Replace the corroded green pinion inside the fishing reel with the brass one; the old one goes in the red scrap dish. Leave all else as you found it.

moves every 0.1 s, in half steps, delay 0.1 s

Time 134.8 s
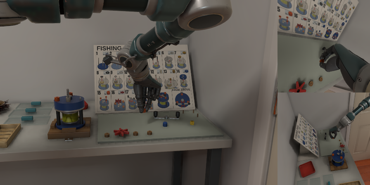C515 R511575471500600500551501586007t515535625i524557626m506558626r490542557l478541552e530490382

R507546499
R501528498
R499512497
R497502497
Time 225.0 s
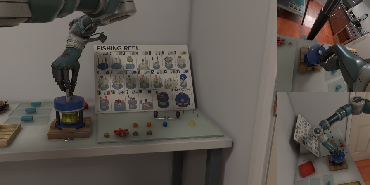C515 R444556474500600501483501401004t515538624i521557625m505556625r490540566l479539559e481487432

R501508496497372497500m496517506e448482518
R500508496497372497500m494513505
R500508496499372497500m495510505
R500508496498372499500m497508504
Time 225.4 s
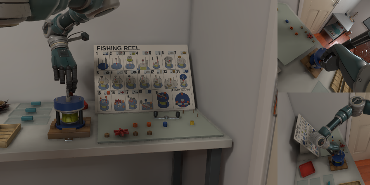C515 R444557474500600500566500425008t515538624i521557625m501564628r490540566l479539559e476482434

R499500497498372499500m503492498
R497502497499374497500t499501500m504490496
R497502497499374497500t498502501m503492497e543464479
R498502495498374499500m501496498
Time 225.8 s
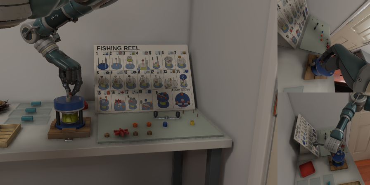C515 R444557474500600500600500503005t516538624i521557625m503559627r490540566l479539559e482475430

R499504493498372499500t496500501
R499506491498372499500t495498500e594508449
R499506491498372499500t493495499e605526439
R500506494498374499500t493493499e606534429
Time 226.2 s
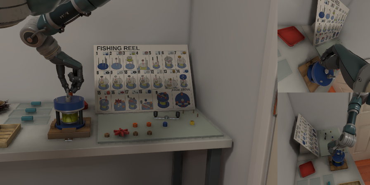C515 R443556474500600500561500579001t516541625i521557625m504556626r490540566l479539559e500474421

R500506494500378500500t493491499
R500506494500388500500t495490500
R499504493500400500500t496491502
R498500495501430503500t501499502i500497500
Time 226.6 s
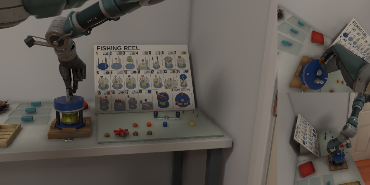C515 R444557473501600499485501599011t509532623i521559626m504556626r490540566l479539559e514477408

R499496497501464503500t504506501i499494499
R499488497501498503500t505507500i499492498m501499499e511512489
R497478497500524500500t504505499i499491497m501498499e503512499
R497482497500558500500t504508499i500492497m501499500e490514515
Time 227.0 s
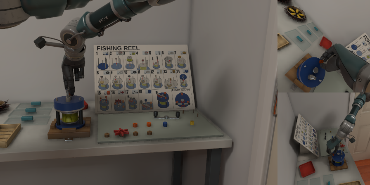C515 R444556473500600500465500594005t513535625i521554625m504556625r490540566l479539559e516478406

R498490499501588498500t502504499i500500499
R497498501501610498500t500501500i500505501m499501500
R497498503503622499500t500499500i500505502m499501500
R499498504503628499500i500504501e410498574
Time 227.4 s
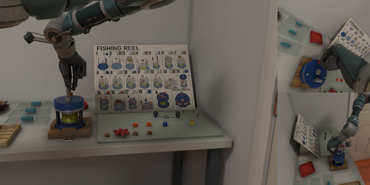C515 R444554473500600499527501596000t515539624i520554624m504555625r490540566l479539559e506479416

R500498500501628498500
R500496500501628498500
R500498496501630498500e411512550
R501500496501630498500e413488540
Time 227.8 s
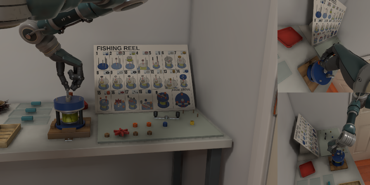C515 R444554474499600500592501540003t515538624i521557625m504556625r490540566l479539559e489481428

R501498498501628498500e418478532
R499496497501628498500e437494522
R499496497500628500500
R500498496502628501500
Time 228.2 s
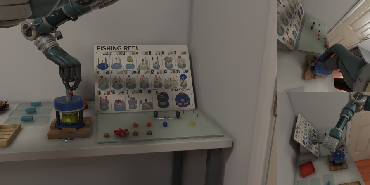C515 R444554474500600500588500452003t515538624i521557625m504556625r490540566l479539559e476479433

R500498496502628501500
R500498494502628501500
R499500493500628500500
R499500493502628501500
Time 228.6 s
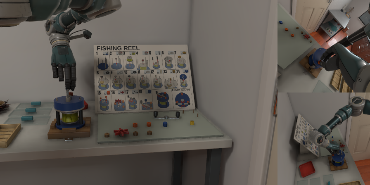C515 R444554473500600500517500402003t515538624i521557625m504556625r490540566l479539559e480486432

R498500495502628501500
R498498495502628501500
R496500494502628501500
R496500494502628501500
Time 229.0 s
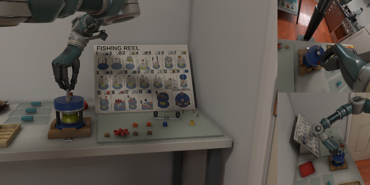C515 R444554473501600500434500425003t515538624i521557625m504556625r490540566l479539559e497487424

R495498496502628501500e592486427
R495500496502620501500
R495502496504608501500
R495504496504596501500
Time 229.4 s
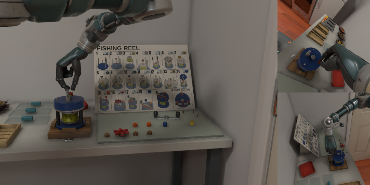C515 R444554473501600499400501502003t515538624i521557625m504556625r490540566l479539559e513484410

R495500496504564501500
R493498495502528501500
hold
hold
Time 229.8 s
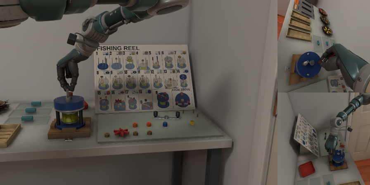C515 R444555473500600500408500539003t515538624i521557625m504556625r490540566l479539559e516482406

R499500497
hold
hold
hold
R499508497
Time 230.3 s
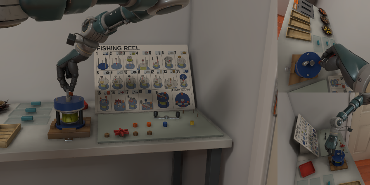C515 R444555473500600500408500538003t515538624i521557625m504556625r490540566l479539559e517482406

R499516497500498500500
R499514497500480500500
R501508496501456498500m500501502
R501508496499424497500m500503503
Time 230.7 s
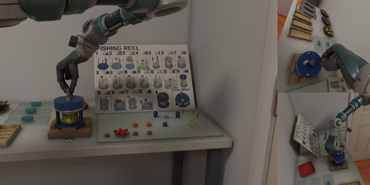C515 R444556473500600501403500525002t515538624i521557625m504554624r490540566l479539559e515484408

R501508496499400497500m501504504
R501508496498382499500m501506504e427522570
R502508494498376499500t499499500m500508505e412514574
R500506494496372499500m499512506
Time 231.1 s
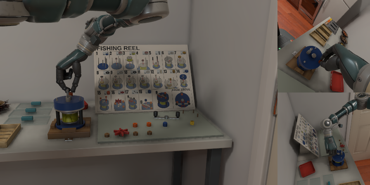C515 R444556473500600501412501452002t515538624i521557625m505552624r490540566l479539559e503488420

R500506494497372497500m498515506
R502508494497372497500m497517506
R501508496497372497500t500501500m497520506
R501508496497372497500m498520506
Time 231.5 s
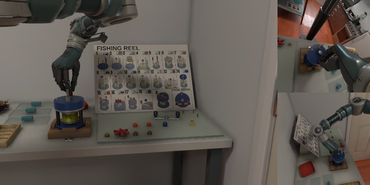C515 R445556473500600501481501402003t514538624i521557625m503555625r490540566l479539559e484488431

R499506497499372497500m499520506e437474522
R500508496497372497500m501518506e452458513
R500508496497372497500m501515506
R499504497499372497500m501500501
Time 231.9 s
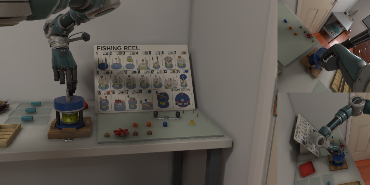C515 R444557474500600500564500423011t515538624i521557625m504571630r490540566l479539559e475481434

R499502497498372499500m500487496
R499502497499372497500t499500500m500486495
R500502496499372497500
R498502495498374499500t497499500
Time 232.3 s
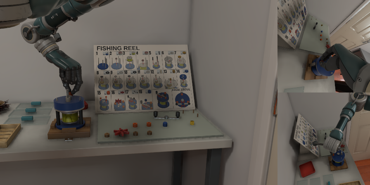C515 R444557474500600501600500501004t517538624i521557625m504557626r490540566l479539559e481475431

R498502495498374499500t495499500
R499504493498374499500t494498501m500499500
R497506492498372499500t493497501e600518445
R499506491498372499500
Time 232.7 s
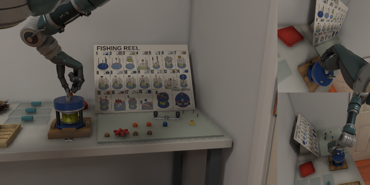C515 R444556474500600500563500578002t514539624i521557625m504556625r490540566l479539559e496472423

R501506492500374500500t494495500
R501506492500382500500t495494500
R500506494500392500500t495493500
R500504496502410501500t497492501i501500501
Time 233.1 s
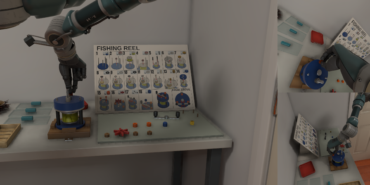C515 R444557473501600499486501599007t509535624i521558625m504555625r490540566l479539559e513475409

R497502497501442503500t501499501i501498501
R497498497t504503500i501496500m499500500e514510486
R497486497500510500500t505505500i500493499e509514493
R498478495500538500500t505507499i499492497e501526503
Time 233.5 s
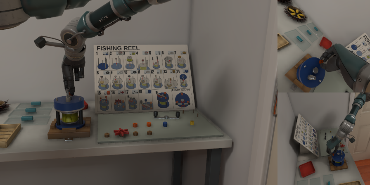C515 R444556473500600500465500594006t512535625i522557626m503556625r490540566l479539559e516477406

R497484497500576500500t504507499i498496498e484536524
R497494501500606500500t501502500i499501499e458530550
R497498503503622499500t500499500i500504501m501500500
R499496504503628497500i501504501
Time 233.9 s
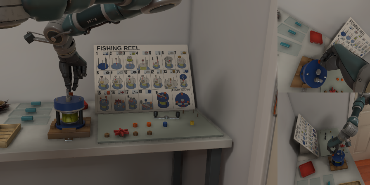C515 R444554473499600499529501596000t515539624i521554625m504556625r490540566l479539559e509482414

R499498502501630496500e403498575
R500498500501630498500
R501498498501628498500e407492553
R501498496501628498500e409478543
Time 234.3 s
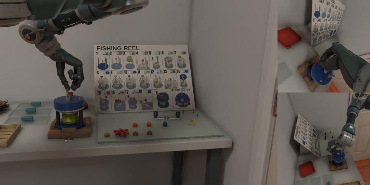C515 R444554474499600500593501537003t515538624i521557625m504556625r490540566l479539559e491482427

R501494498501630498500e412470536
R499494497501630498500e427482527
R499496497501628498500
R500498496503628499500e467512513
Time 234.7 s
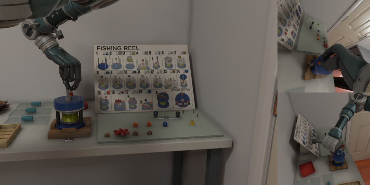C515 R444554474501600500587500450003t515538624i521557625m504556625r490540566l479539559e477479433

R501500496502628501500
R499496497502628501500e507518499
R498498495502628501500
R499500493502628501500
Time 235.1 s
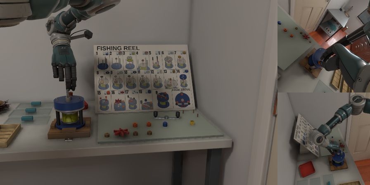C515 R445554473501600500526500403003t515538624i521557625m504556625r490540566l479539559e476481434

R499500493502628501500
R499500493502628501500
R498500495502628501500
R496500494502628501500
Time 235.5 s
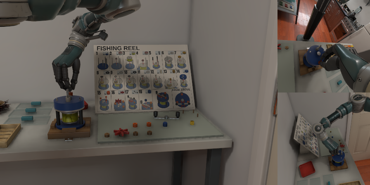C515 R445554473501600500432501427003t515538624i521557625m504556625r490540566l479539559e495484425

R495498496504628501500
R495500496504624501500
R495500496504614501500e567478436
R495504496502602501500
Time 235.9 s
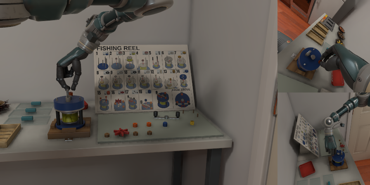C515 R445554473501600499400501504003t515538624i521557625m504556625r490540566l479539559e512481412

R493502495504578501500
R495500496504542501500
hold
hold
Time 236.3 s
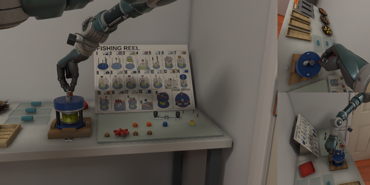C515 R444555473500600500408500539003t515538624i521557625m504556625r490540566l479539559e515477407

hold
R497498497500500500500
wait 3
R497508497
R498516495500496500500
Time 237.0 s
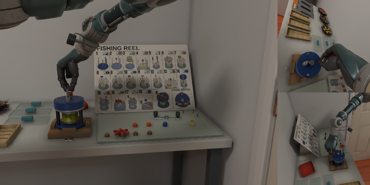C515 R444555473500600500408500539003t515538624i521557625m504556625r490540566l479539559e515477407

R500514496500478500500
R501508496498456499500m499501501
R501508496499422497500t500499500m499503502
R501508496499396497500m499504503
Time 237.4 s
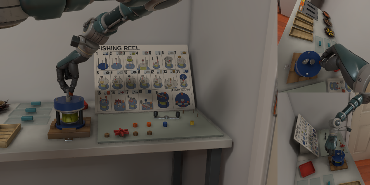C515 R444556473500600500402500519002t515539624i521557625m504554624r490540566l479539559e512481411

R501508496498380499500m499506505
R501506496496374499500m500508505e407520577
R500506496496372499500m501511506
R500506496496372499500m502515506
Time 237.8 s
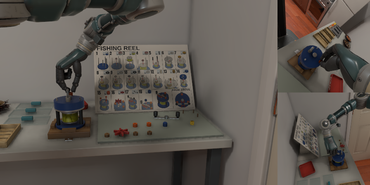C515 R444556473500600501419501441002t515538624i521557625m504552624r490540566l479539559e496485424

R502506494498372499500m502518506
R502506494499372497500m500520506e409500543
R501508496499372497500m498520506
R501508496497372497500m495517506
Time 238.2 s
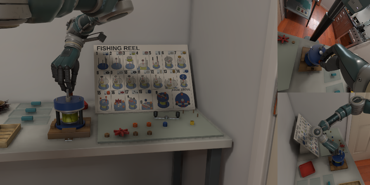C515 R444556474499600501494501400005t515538624i521557625m505557625r490540566l479539559e480484433

R500508496497372497500m494514505
R500508496497372497500m494511505e476476506
R500508496499372497500m497509505e491468501
R497500497499372497500t499501500m503492498
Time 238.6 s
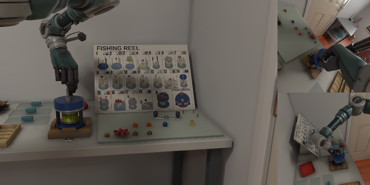C515 R445557474500600500574500432010t515537624i521557625m499567630r490540566l479539559e475479434

R497500497499374497500t499502500m505488495
R497502497498374499500t498502501
R500504496498374499500t497502501
R499504493498372499500t496501500e574490465
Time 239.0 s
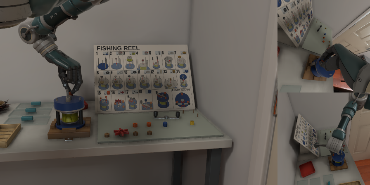C515 R444556474500600500599500514003t517539625i521557625m504556625r490540566l479539559e483472430

R499506493498374499500t494499499
R499506493498374499500t493496498e605524443
R500506494498374499500t493494498
R500506494500374500500t494492499
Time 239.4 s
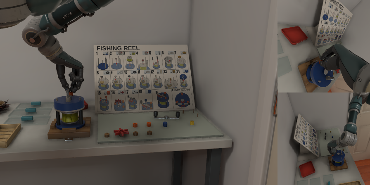C515 R444556474500600500552500585001t514540623i521557625m504556625r490540566l479539559e502475419

R501504492500382500500t495491501
R499504491499394502500t496492503
R498500495501414503500t500497504i499499500
R499498497501446503500t504504502i499496499
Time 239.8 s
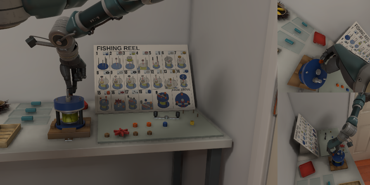C515 R444557473501600499477501597011t509531624i522559626m504556625r490540566l479539559e515476407

R499494497502482501500t505506500i498493498m500500501
R497484497500512500500t504505499i499492498e506512496
R497478497500542500500t504508497i499490497e500528504
R498486499500578500500t503507497i501495498e483538526
